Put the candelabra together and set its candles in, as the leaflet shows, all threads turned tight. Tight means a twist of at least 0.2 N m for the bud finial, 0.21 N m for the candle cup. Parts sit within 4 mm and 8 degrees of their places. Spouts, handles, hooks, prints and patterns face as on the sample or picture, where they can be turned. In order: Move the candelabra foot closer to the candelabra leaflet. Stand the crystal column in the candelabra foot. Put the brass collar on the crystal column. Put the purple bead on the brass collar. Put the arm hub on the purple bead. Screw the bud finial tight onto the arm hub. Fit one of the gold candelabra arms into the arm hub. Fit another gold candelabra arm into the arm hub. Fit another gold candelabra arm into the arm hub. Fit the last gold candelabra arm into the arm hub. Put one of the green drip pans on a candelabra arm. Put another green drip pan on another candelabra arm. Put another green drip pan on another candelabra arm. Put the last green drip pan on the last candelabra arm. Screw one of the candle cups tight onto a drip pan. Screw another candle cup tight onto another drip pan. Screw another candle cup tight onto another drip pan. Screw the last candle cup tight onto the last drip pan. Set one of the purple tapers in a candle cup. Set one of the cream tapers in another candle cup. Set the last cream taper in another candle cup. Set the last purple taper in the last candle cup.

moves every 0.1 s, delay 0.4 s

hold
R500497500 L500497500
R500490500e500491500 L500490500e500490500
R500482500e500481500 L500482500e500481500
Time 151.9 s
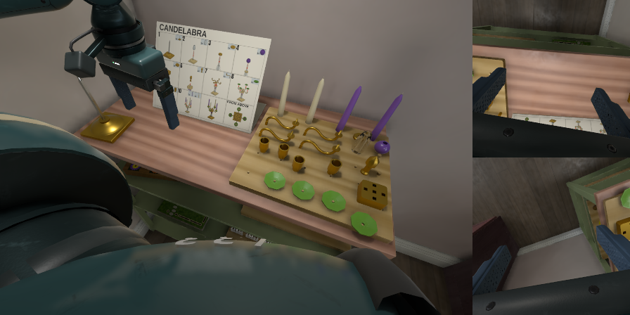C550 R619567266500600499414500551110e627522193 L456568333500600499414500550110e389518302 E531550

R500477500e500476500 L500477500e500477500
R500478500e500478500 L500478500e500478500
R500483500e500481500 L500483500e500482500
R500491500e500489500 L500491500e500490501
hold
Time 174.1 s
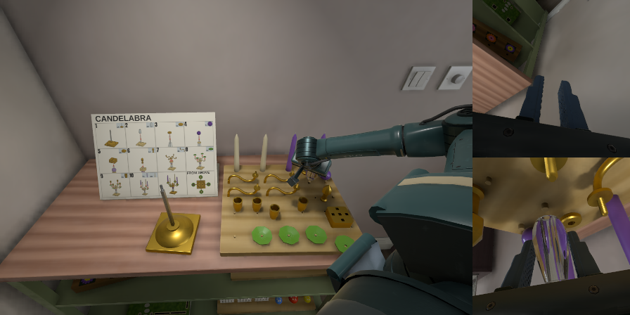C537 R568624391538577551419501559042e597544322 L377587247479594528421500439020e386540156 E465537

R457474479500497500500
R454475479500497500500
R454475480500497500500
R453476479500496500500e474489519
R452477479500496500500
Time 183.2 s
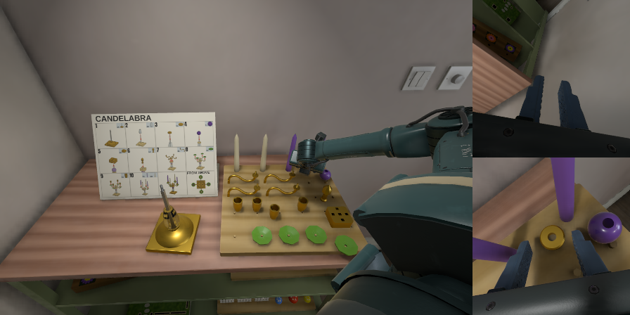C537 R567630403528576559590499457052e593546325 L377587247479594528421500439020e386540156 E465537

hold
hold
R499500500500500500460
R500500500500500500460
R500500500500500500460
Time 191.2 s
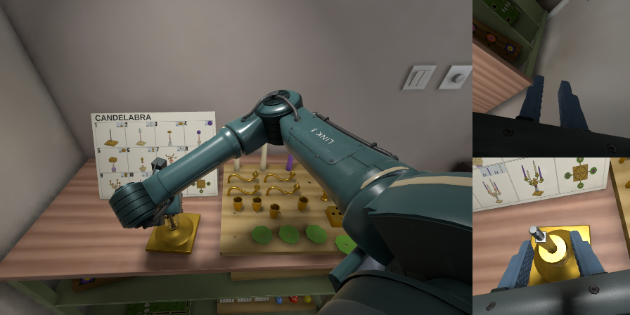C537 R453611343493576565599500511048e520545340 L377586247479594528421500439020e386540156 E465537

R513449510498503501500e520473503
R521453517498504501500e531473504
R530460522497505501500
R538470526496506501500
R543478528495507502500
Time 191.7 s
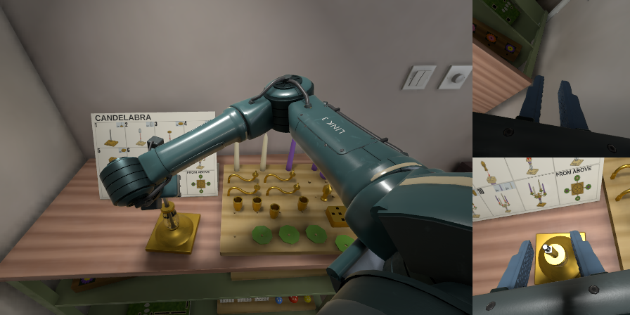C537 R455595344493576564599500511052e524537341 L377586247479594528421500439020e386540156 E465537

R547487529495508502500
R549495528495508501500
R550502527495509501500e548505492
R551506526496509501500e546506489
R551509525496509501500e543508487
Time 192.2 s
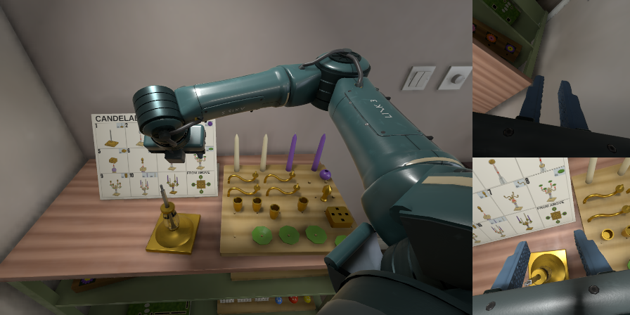C537 R472577355497580559600503501058e545529342 L377587247479594528420500439020e386540156 E465537

R551513524495508501500e541511485
R552516522495509501500e539511483
R552518520496509501500
R551519519496508501500
R551521518496508500500
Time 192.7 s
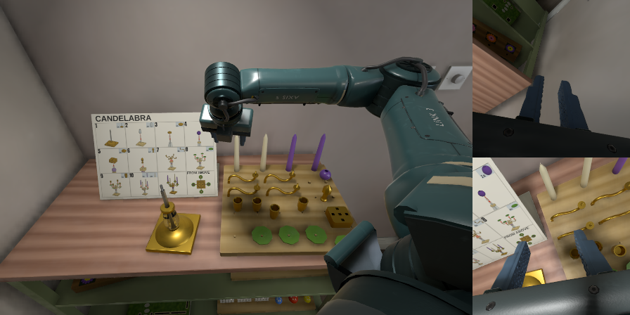C537 R498578370503585552599505485058e571532338 L377587247479594528421500439020e386540156 E465537

R550522517497509500500
R550523516497509500500
R550525514496508500500
R550526513496508500500
R550528512497508500500
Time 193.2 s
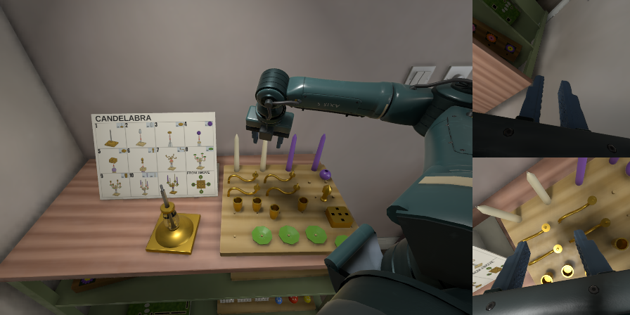C537 R525587380509589544595505470058e589538328 L377586247479594528421500439020e386540156 E465537

R549529511497508500500
R548530510497508500500
R547531509497508500500
R545533508498507499500
R541534507498506499500
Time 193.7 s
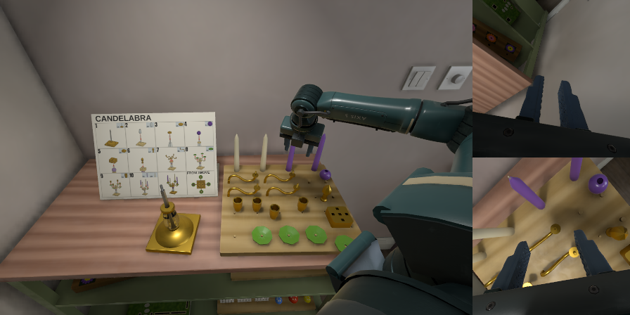C537 R552601388515592536589503455058e599542319 L377586247479594528421500439020e386540156 E465537

R532530506499504500500
R519522505500502500500
R509514503500501500500
hold
hold
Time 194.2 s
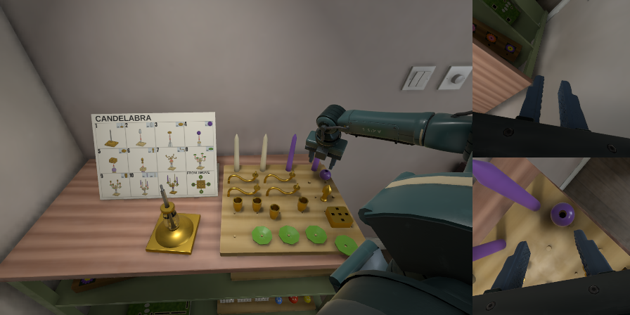C537 R576618393520594528583499444058e602543316 L377586247479594528421500439020e386540156 E465537

hold
hold
R501505501
R503512502
R504517504
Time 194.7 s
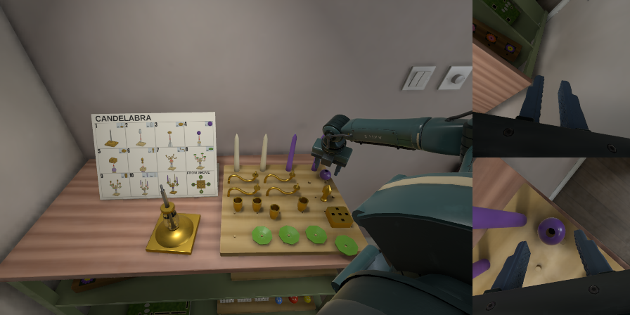C537 R582625394520594528581499442058e601544317 L377586247479594528421500439020e386540156 E465537

R504519506
R503518505e491501511
R503514504500500499500
R502507503
R501503500
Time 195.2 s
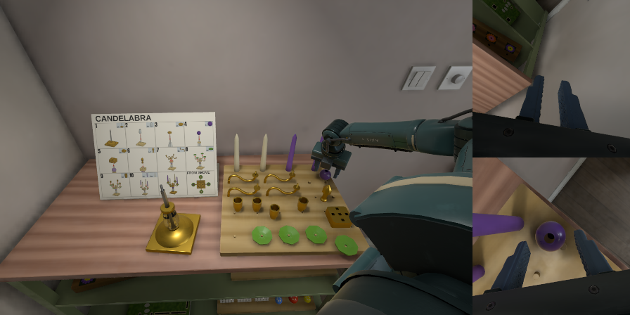C537 R583630395520594528581499442058e600545319 L377586247479594528421500439020e386540156 E465537

hold
R500500500500500500460
R500500500500500500460
R500500500500500500460
R500500500500500500460
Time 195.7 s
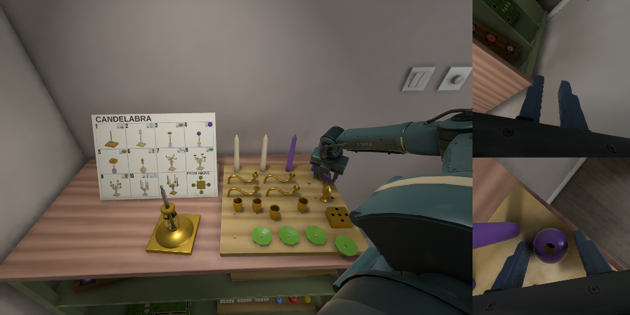C537 R584635397521594528581499442058e597546322 L377587247479594528421500439020e386540156 E465537

R500500500500500500490
R500500500500500500490
R500499500500500500490
R500493500
R500486500
R499483500
R500484500
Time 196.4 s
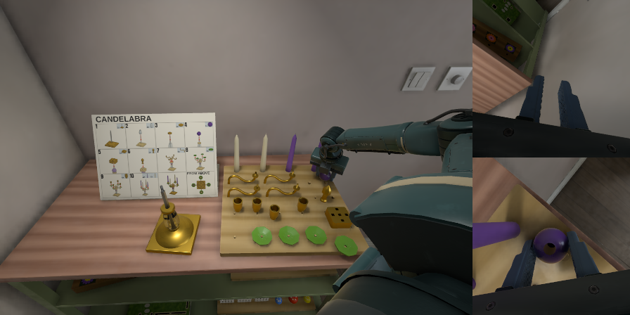C537 R584635397521594528581499442041e597546322 L377587247479594528421500439020e386540156 E465537

R500490500
R500496500
hold
hold
R497494498
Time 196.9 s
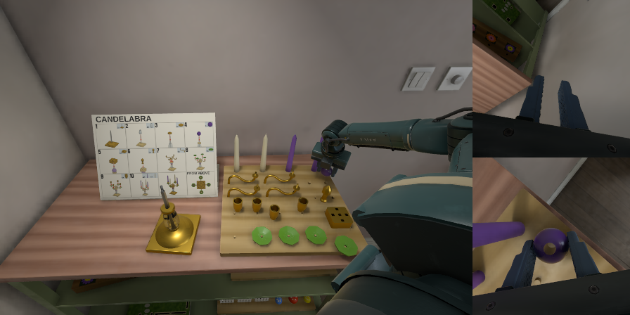C537 R584629397521594528581499442041e599545320 L377587247479594528421500439020e386540156 E465537

R492488495
R481480490
R471476485
R462473482
R459474480
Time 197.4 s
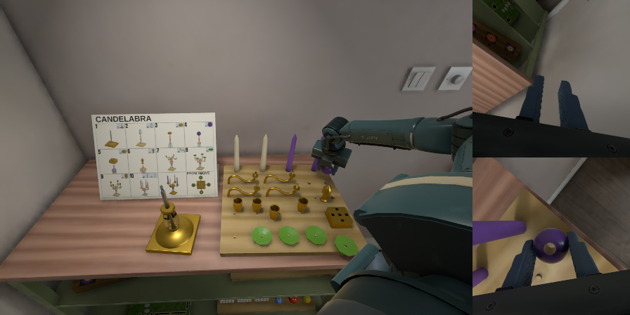C537 R583627396521594527581499442041e599545319 L377587247479594528421500439020e386540156 E465537

R456477480
R455478481
R454479481
R453480480
R453481480e482494517 Le500501500
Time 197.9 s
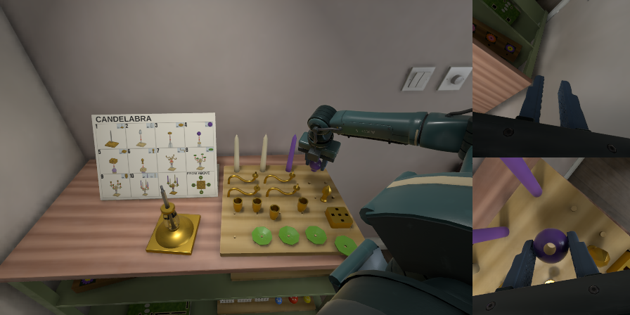C537 R566614387521594528581499442041e601543317 L377587247479594528421500439020e386540156 E465537

R454481480499499500500
R454481481
R453483480
R452483481
R452483481e465490520
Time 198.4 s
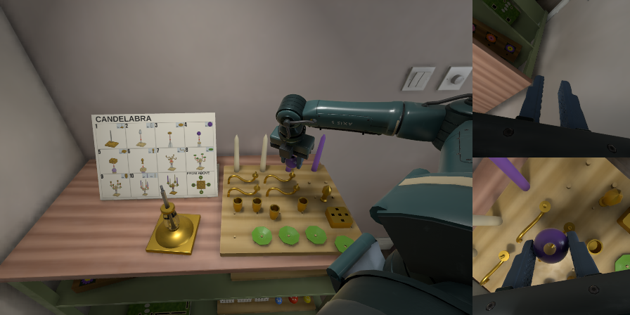C537 R541603377521594528581499442041e595542324 L377587247479594528421500439020e386540156 E465537

R452484481500499500500e464487518
R452485480e460489517
R453486480
R453486480
R452487481
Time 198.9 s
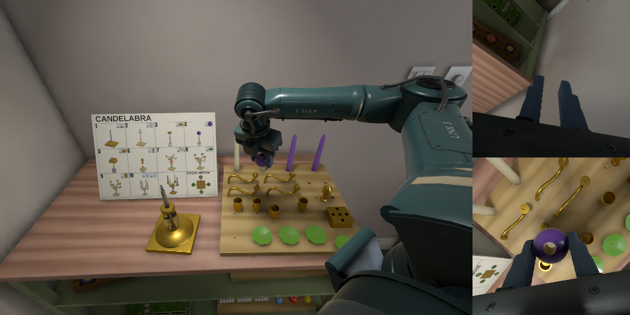C537 R516593367521594528582499443041e579537334 L377587247479594528421500439020e386540156 E465537

R451488481
R451489480
R451490480500499500500
R451491480e451486496
R451494480e450481491
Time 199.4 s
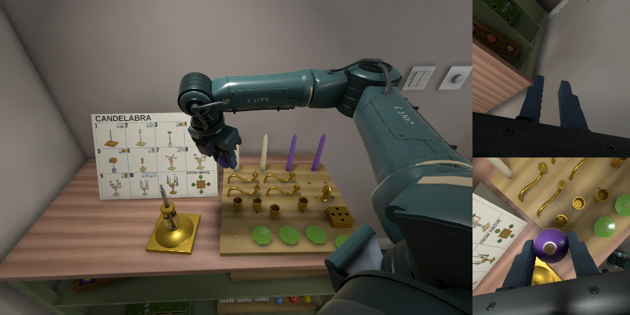C537 R491586356521594528582498443041e556533342 L377587247479594528421500439020e386540156 E465537

R453499481e452488489
R458504483
R472509489
R486511494
R496507498
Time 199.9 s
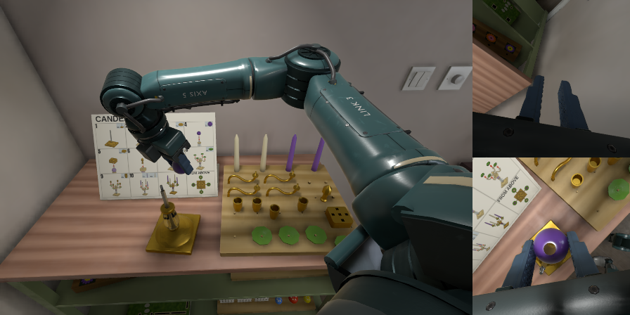C537 R465582346521593528583498444041e529527341 L377587247479594528421500439020e386540156 E465537

R499502500
hold
hold
R500504500
R500508499500500501500
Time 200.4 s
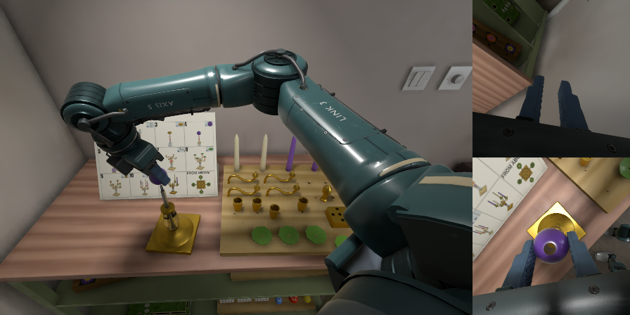C537 R454586341521594528583498444041e516528337 L377587247479594528421500439020e386540156 E465537

R500511499
R500511500
R501514500
R500520500
R500527500
R500531500
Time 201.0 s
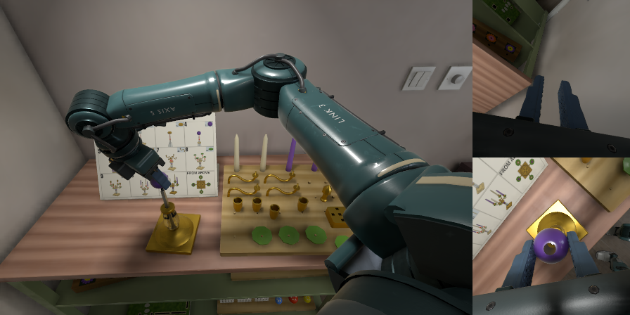C537 R454589341520594528583499444041e516530337 L377587247479594528421500439020e386540156 E465537

R500529500
R500523500
R500516500
R500510500
hold
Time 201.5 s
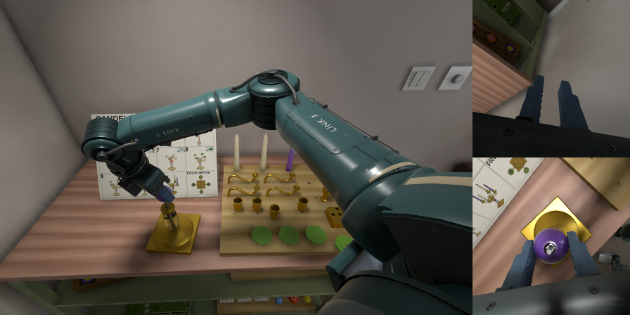C537 R454602341520594528583499444041e516536338 L377587247479594528421500439020e386540156 E465537

R500501500
hold
hold
R500501500500500500512
hold
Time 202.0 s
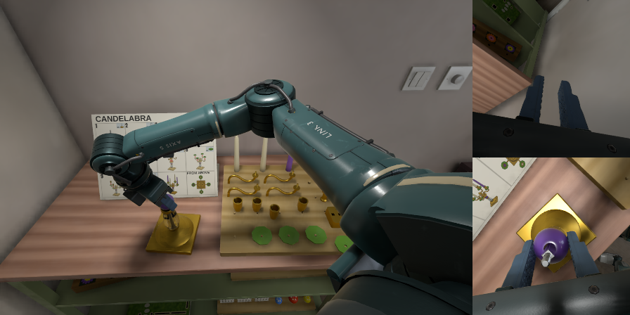C537 R454609341520594528583499444041e515540338 L377587247479594528421500439020e386540156 E465537

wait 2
R500496500
R501488501
R502477502
R503468503
R513467504499498500524
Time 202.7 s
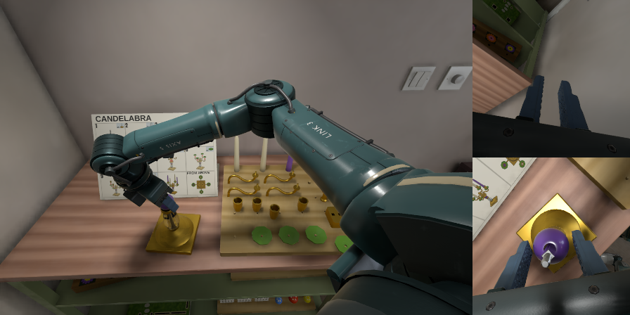C537 R454609341520594528583499444053e515540338 L377587247479594528421500439020e386540156 E465537

R530473505497496500500
R546483505496494500500
R554493505495493501500
R556501504495493501500e562500505
R556505504495493500500e562502500
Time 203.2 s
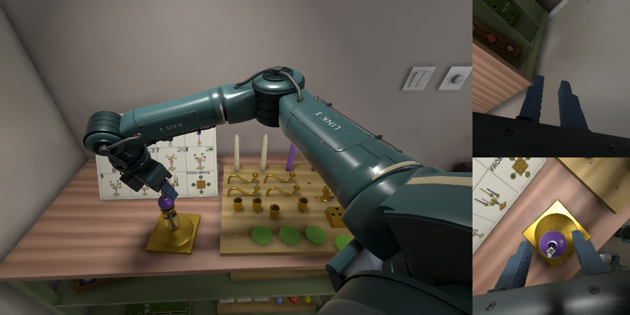C537 R457597342520594528583499445056e519534339 L377587247479594528421500439020e386540156 E465537

R555507504495492500500e561505495
R556509503495492500500e561506489
R556510503495493500500
R555510503495493501500
R554511504495493501500
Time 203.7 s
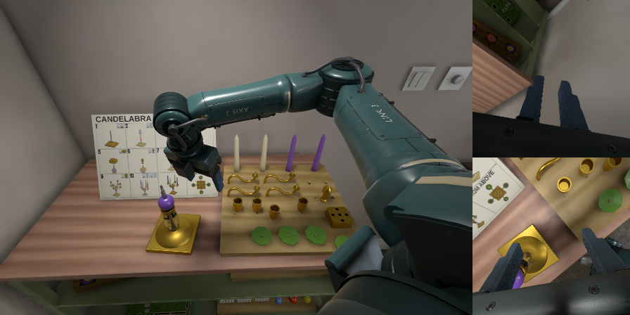C537 R481593345515596523589497455077e549532342 L377587247479594528420500439020e386540156 E465537

R555513503495493501500
R554514502495493501500
R554514503496492501500
R554515503496492501500
R554516503496492501500
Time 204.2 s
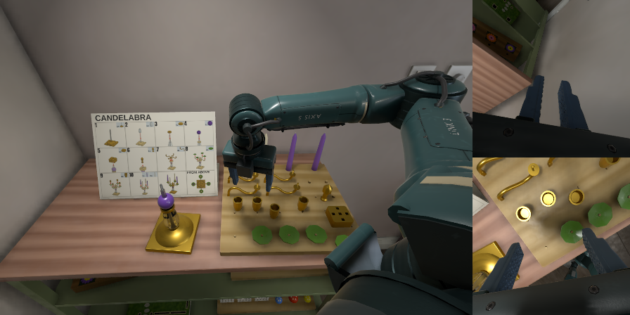C537 R513598347511598515595494469077e581537333 L377586247479594528421500439020e386540156 E465537

R554518503496493501500
R553519503496493502500
R552520502496492502500
R551522502497492502500e515505466
R548525503497493501500
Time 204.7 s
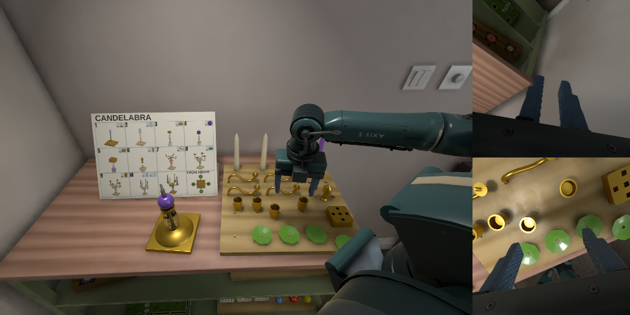C537 R542606348506599508599495483077e606543312 L377586247479594528420500439020e386540156 E465537

R543528503497494501500
R534527502498495501500
R520521501499497501500
R508513500
R502506500500499500500
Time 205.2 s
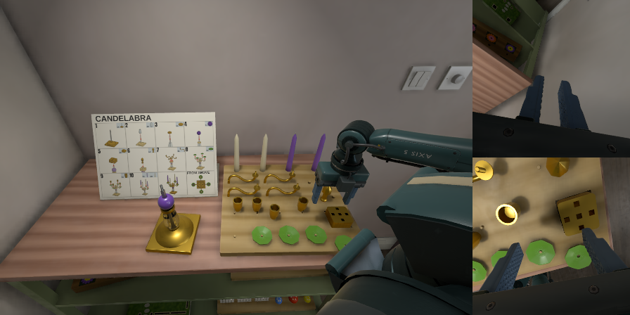C537 R569618349502600502600498497077e616546294 L377587247479594528420500439020e386540156 E465537

hold
R500500500
hold
R500502500
R499507500
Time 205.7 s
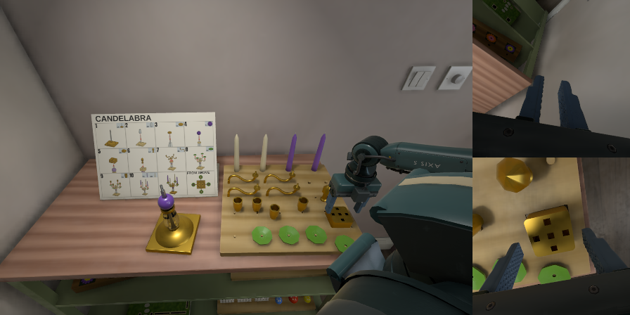C537 R579627350500600499600500502077e617545292 L377587247479594528421500439020e386540156 E465537

R499513500
R500517500
R500518500e497502507
R500515500e498502505
R500510500e498503504
Re499501502
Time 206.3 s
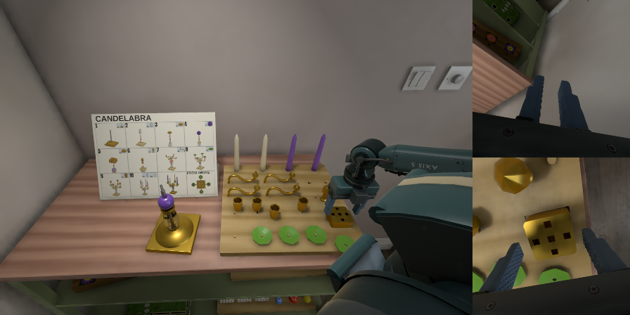C537 R579630350501600499600499502077e616545293 L377587247479594528421500439020e386540156 E465537

hold
hold
R500500500500500499460
R500500500500500499460
R500500500500500500460
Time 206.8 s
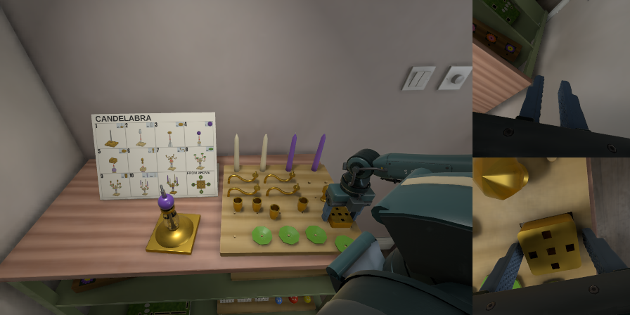C537 R579637350500600499600500502077e615546296 L377587247479594528421500439020e386540156 E465537

R500500500500500500460
R500500500500500500490
R500500500500500500490
R500496500500500500490
R500490500
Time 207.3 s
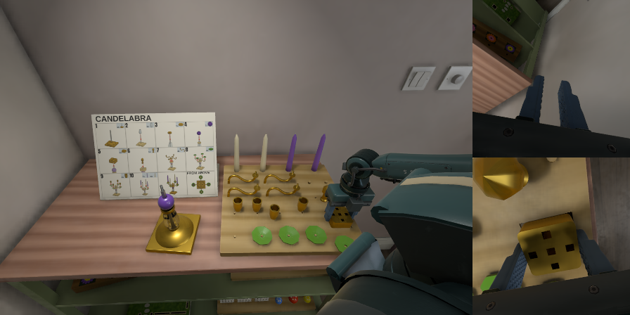C537 R579637350501600499600499502060e615546296 L377587247479594528421500439020e386540156 E465537

R500485500
R499483500
R500485500
hold
hold
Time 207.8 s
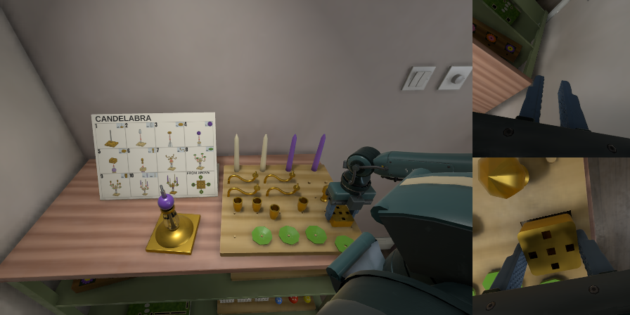C537 R579635350501600499600499502060e615546295 L377587247479594528421500439020e386540156 E465537

hold
hold
R497492500
R492484499
R479475498
R467469497500501501500
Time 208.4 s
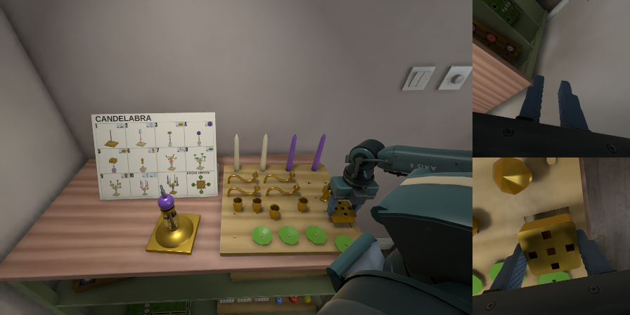C537 R579630350501600499600499502060e616545293 L377587247479594528421500439020e386540156 E465537

R457468498
R452470497500501500500e490501523
R449472496e486501529
R449474496500501500500
R448476496
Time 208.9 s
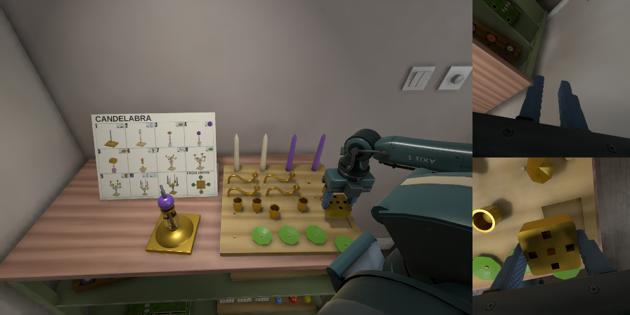C537 R571620349501600500600499502060e616545294 L377587247479594528421500439020e386540156 E465537

R447477496500501501500
R447478497
R447478496500502500500
R447479496
R446480496500501500500
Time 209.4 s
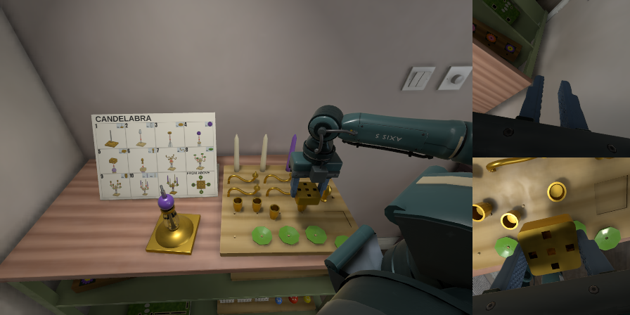C537 R547607348501600500600499500060e608544309 L377587247479594528421500439020e386540156 E465537

R446482496499501500500
R445482496499501501500e452484527
R446483496500501501500
R445483496
R445485496500501500500
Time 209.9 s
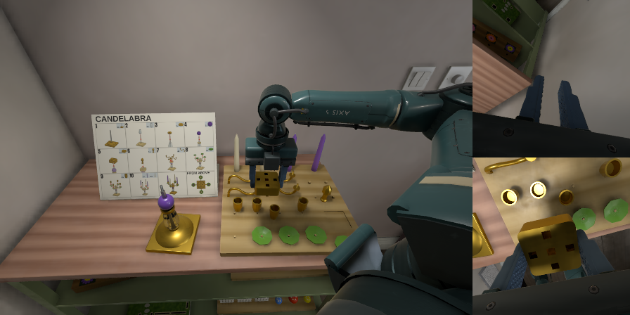C537 R516595345502600500600498498060e588538329 L377587247479594528421500439020e386540156 E465537

R444486496500502501500
R444489496
R444491496
R446496496500501500500e446494499
R451502496e452497496
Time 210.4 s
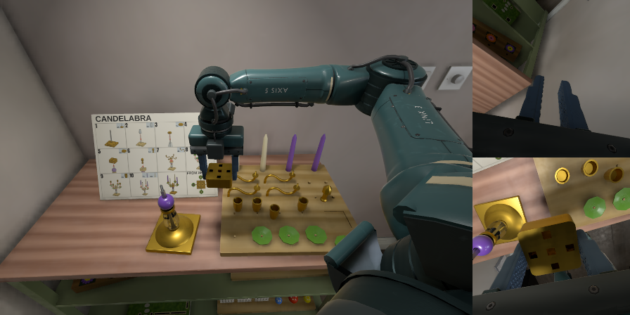C537 R487587343502600500600498496060e561531340 L377587247479594528421500439020e386540156 E465537

R466508497e467501496
R483511499
R495507501
hold
hold
